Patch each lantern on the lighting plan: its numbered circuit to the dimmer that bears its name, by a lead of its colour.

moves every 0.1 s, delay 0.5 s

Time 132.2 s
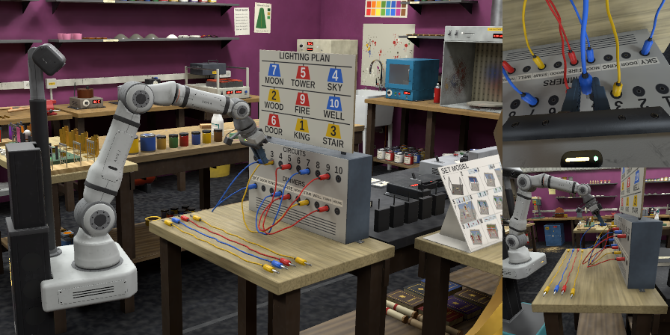C513 R511626826540587530440500580016e409560762

R499499499
hold
hold
hold
hold
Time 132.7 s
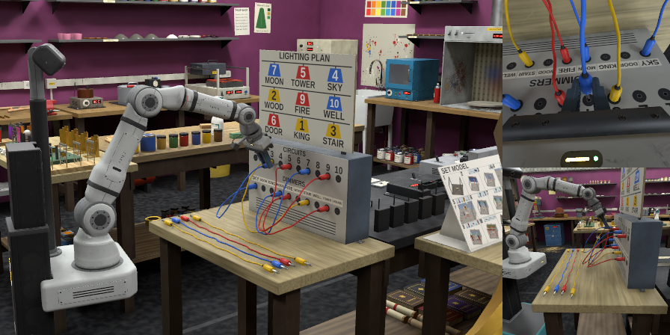C513 R514629829538587531437500578016e413562764

hold
R503501503501499500500
R506502506501498499500
R509502507
R509500507
R509500508
R510500509
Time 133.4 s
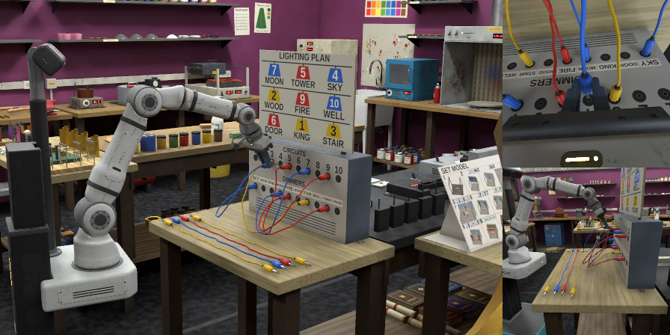C513 R514629829538587532437500577016e413562764

R512500510
R514500511
R516500513
R517500514
R513500510
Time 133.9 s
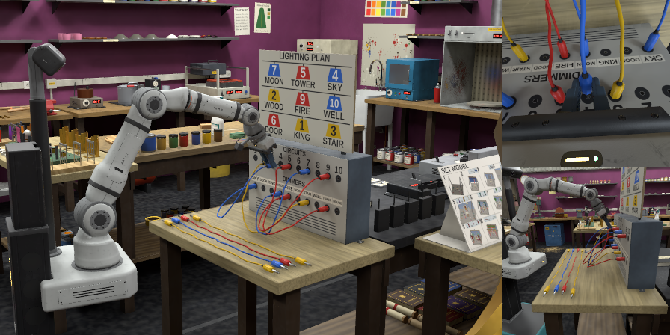C513 R518630833538586533436500576016e418565767

R509500508
R504500504
R499500500
R498500499
hold
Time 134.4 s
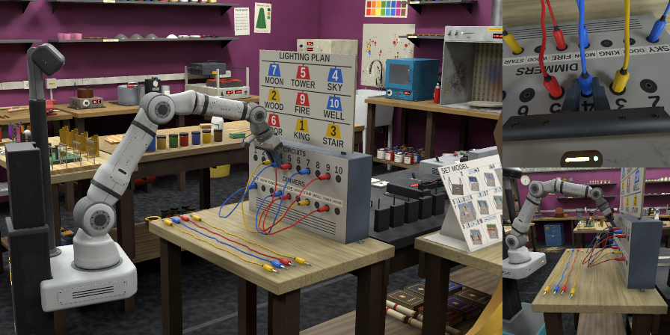C513 R522630836537588531436499577016e423569771

hold
hold
hold
R499500499500500500514
hold
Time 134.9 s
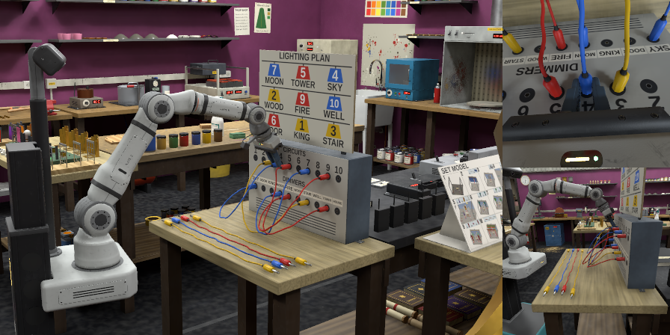C513 R522630836538587532436500577016e421568770

hold
R499499499
R499498499
R497493497
R494486494
R491478487500502500500
R489473478500506500500
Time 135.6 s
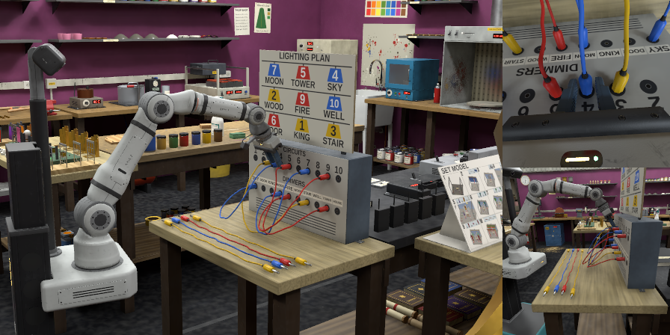C513 R522630836538587532436500577030e421568770

R490475465501512499500
R494480456501517499500
R499489450500520499500
R503498449500520499500
R506507447500521499500
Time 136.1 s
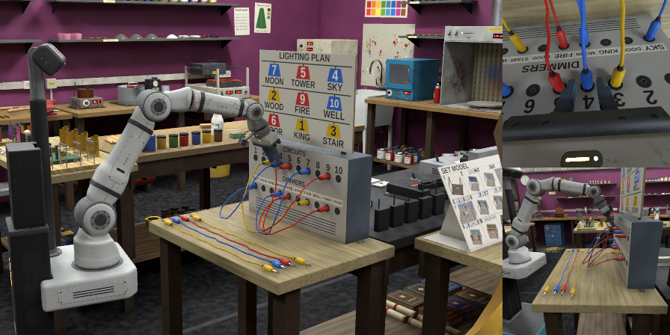C513 R519623832539587532437500578030e416564766

R508511446500521499500
R511515445500521499500
R512517444500520499500
R512519444500520499500
R513521444499520499500
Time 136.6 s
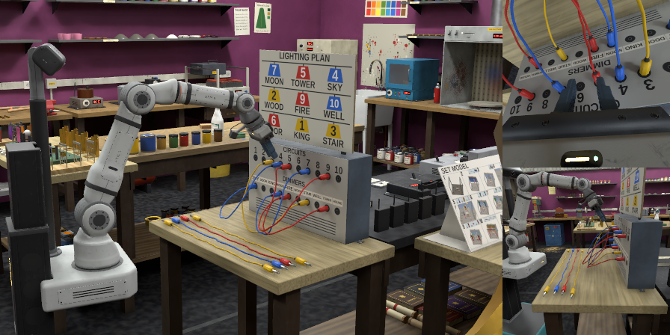C513 R518617809548585519464499593030e407558757

R513523444499521499500
R514524445499521499500
R513525446499521499500
R512526447499520499500
R512529449499520499500
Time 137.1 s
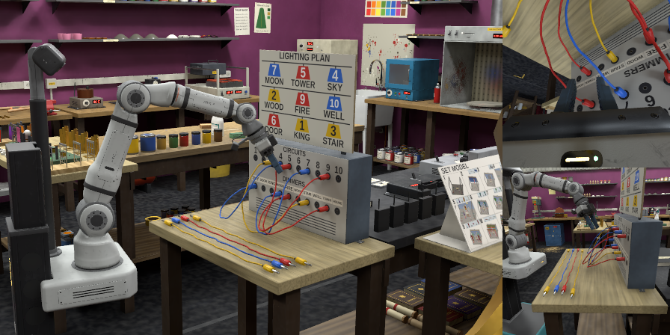C513 R525626780554584501500499600030e408558752

R511531451499520499500
R510535456499521499500
R509538460499521499500
R507543465499520499500
R506546470499519499500
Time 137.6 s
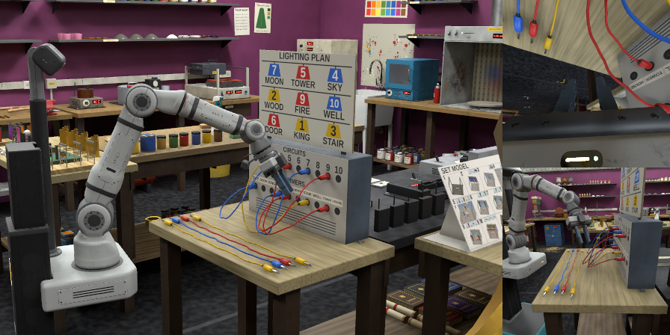C513 R532639752552583480536500593030e417561748

R503545480499516499500
R502540490499512500500
R500530496500507500500
R500519499500504500500
R499509500
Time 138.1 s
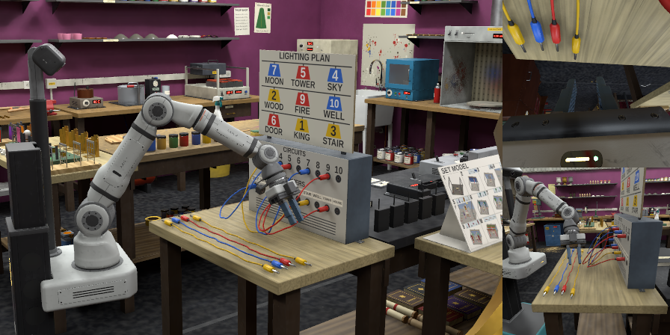C513 R537658731542582462567500574030e432570746

R500503501500501500500
hold
hold
hold
R500500500
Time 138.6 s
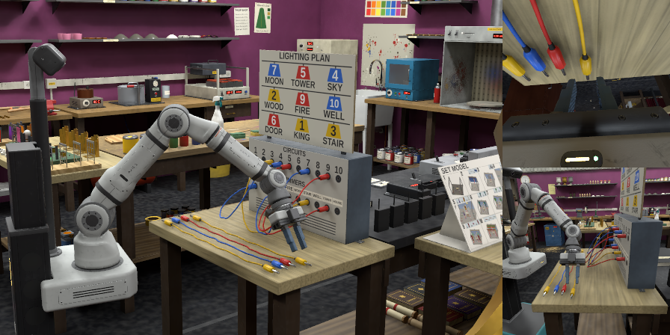C513 R538674727536582455578500563030e440576747

R500504500
R500508499500499500500
R501514499
R501517498500499500500
R501517498500499500500
R501512499
R500506500
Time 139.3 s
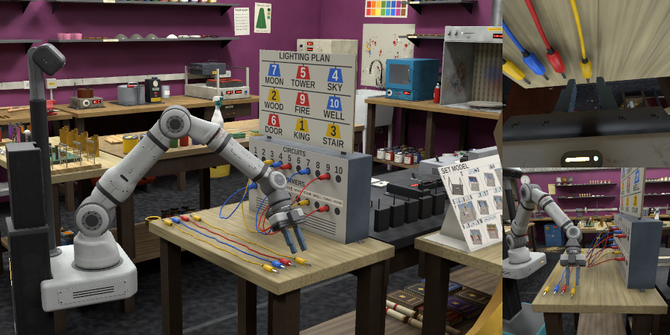C513 R538676727536582455578500562030e441577747

R500502500
hold
R500499499500499500470
hold
hold
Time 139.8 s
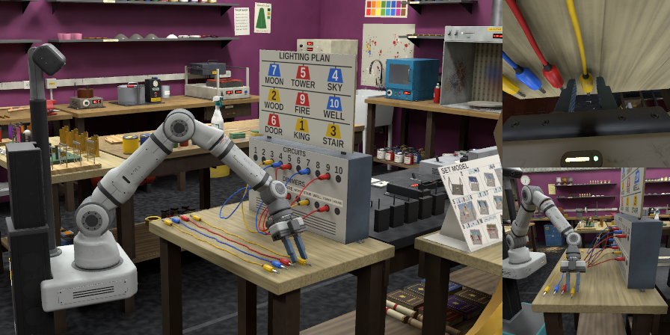C513 R539683727537582456577500564030e444580747

hold
hold
hold
R500499500
R500494500500498500500
